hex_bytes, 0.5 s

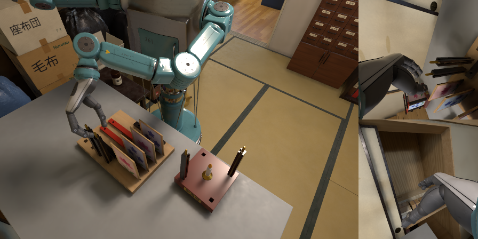R -507 210 622, -14 45 -88, -93 -36 -4, 96, tips 15 -12 123, 21 106 124, 4 106 125. L -226 475 358, 47 79 -39, 64 0 77, 33, tips 15 -23 125, 23 -71 125, 6 -70 125. Base. Camera 690, 2 77 64, 100 -3 0

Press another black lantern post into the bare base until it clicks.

8008008008008008000008008008008008008008008008008677BB7DE7EE7EB802A80800800800800800800800800800800800800
